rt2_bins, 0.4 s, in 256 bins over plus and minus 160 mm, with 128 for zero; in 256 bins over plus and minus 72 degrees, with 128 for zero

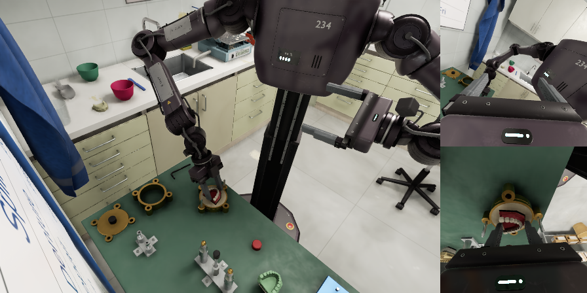R 352 -159 932, 14 39 -91, -94 34 0, 48. L 343 78 1339, -29 -95 -7, -87 23 44, 110. Camera 860 34 1631, -70 -25 -67, -37 93 4

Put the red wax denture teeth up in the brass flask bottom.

0 128 128 122 128 128 127 109 128 128 128 128 128 128 0
